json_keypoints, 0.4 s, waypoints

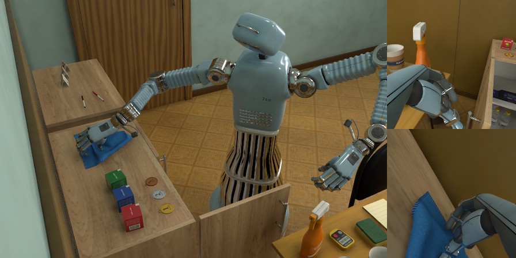R 478 -644 818, -15 -32 -93, 78 -61 9, 54, tips 16 54 128, 25 124 128, 7 124 127, -11 124 122, -27 127 106. L 411 298 885, -26 -60 -75, -96 24 14, 45, tips 16 -59 127, 25 -120 128, 6 -120 127, -11 -121 122, -27 -123 106. Camera 1497 187 1787, -77 -27 -57, -33 95 -1
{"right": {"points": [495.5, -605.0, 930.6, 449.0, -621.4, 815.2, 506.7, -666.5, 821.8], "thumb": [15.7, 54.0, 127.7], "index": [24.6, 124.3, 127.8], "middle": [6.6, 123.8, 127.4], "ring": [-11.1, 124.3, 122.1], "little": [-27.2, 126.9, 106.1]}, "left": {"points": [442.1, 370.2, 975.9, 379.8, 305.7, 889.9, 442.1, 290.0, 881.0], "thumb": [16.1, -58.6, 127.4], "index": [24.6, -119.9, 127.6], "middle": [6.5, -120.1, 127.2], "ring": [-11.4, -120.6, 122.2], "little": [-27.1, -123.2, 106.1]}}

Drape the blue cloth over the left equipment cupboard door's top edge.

{"right": {"points": [494.5, -605.6, 928.1, 453.6, -626.4, 813.3, 500.5, -663.1, 818.8], "thumb": [15.8, 60.6, 127.6], "index": [24.6, 117.4, 127.7], "middle": [6.6, 115.9, 127.4], "ring": [-11.1, 116.4, 122.1], "little": [-27.2, 119.0, 106.0]}, "left": {"points": [442.4, 369.8, 976.1, 380.0, 305.3, 890.0, 442.4, 289.6, 881.1], "thumb": [16.1, -58.1, 127.2], "index": [24.5, -119.8, 127.6], "middle": [6.8, -120.1, 127.1], "ring": [-11.4, -120.7, 121.9], "little": [-27.8, -123.7, 105.8]}}
